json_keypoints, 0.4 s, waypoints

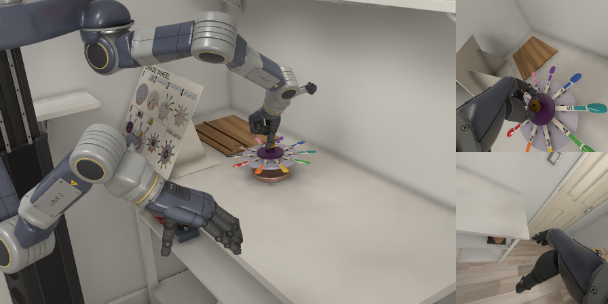R 568 -68 1009, 1 13 -99, 77 63 9, 96, tips 15 -12 123, 21 106 124, 4 106 125, -13 107 122, -28 104 102. L 301 559 903, 0 0 -100, 89 -46 0, 4, tips 1 -33 125, 30 -61 126, 7 -44 70, -10 -42 62, -22 -41 56. Base. Camera 1067 -600 1496, -57 71 -41, 80 60 -7
{"right": {"points": [567.1, -83.6, 1128.2, 523.5, -105.2, 1004.2, 612.7, -31.8, 1014.2], "thumb": [14.9, -12.0, 123.1], "index": [21.1, 105.6, 124.2], "middle": [3.9, 106.3, 125.3], "ring": [-12.6, 106.7, 121.6], "little": [-28.1, 104.4, 102.2]}, "left": {"points": [301.0, 559.5, 1023.4, 311.8, 553.5, 903.4, 290.0, 564.7, 903.4], "thumb": [0.8, -33.3, 124.8], "index": [30.3, -61.4, 126.4], "middle": [6.6, -44.2, 69.6], "ring": [-10.0, -41.7, 62.1], "little": [-21.8, -41.1, 55.7]}, "base": [0.0, 0.0, 0.000]}

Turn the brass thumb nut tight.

{"right": {"points": [567.0, -83.8, 1128.2, 523.5, -105.2, 1004.1, 612.8, -31.9, 1014.3]}, "left": {"points": [300.8, 559.5, 1022.5, 317.6, 550.4, 902.5, 283.7, 567.9, 902.5], "thumb": [14.2, -23.3, 124.6], "index": [16.5, -70.4, 126.1], "middle": [6.6, -44.2, 69.8], "ring": [-10.0, -41.6, 61.7], "little": [-21.5, -41.1, 55.7]}}
